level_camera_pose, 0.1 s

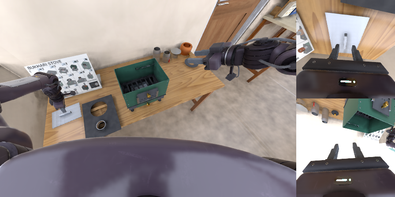R 210 295 391, -57 51 64, -67 15 -73, 45. L -620 666 301, -30 94 -15, 46 0 -89, 40. Base. Camera 756, 0 87 50, 100 0 0
R552574348443551564433515427045 L345667325470594485546500411040 B500500500

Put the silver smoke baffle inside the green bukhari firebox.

R556569350443555561428504430045 L342669324467593483545500411040
